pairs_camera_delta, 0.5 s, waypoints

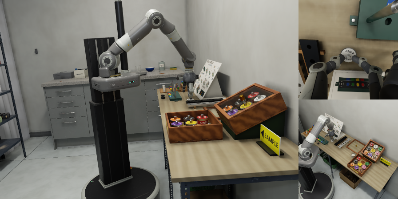R 306 -30 1779, 8 97 23, 0 -23 97, 21, tips 0 -23 176, 30 124 157, 0 21 178, -30 125 157. Base. Camera 439, -8 -97 -23

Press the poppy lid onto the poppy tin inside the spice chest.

position x=+0 y=+7 z=+2 rotation rx=+0.1 ry=+0.0 rz=-0.2 grip=-6 thumb thumb_x=+0 thumb_y=+4 thumb_z=+0 index index_x=+0 index_y=+0 index_z=+0 middle middle_x=+0 middle_y=-5 middle_z=+0 ring ring_x=+0 ring_y=+0 ring_z=+0 | base forward=+0 left=+0 turn_left=+0.0
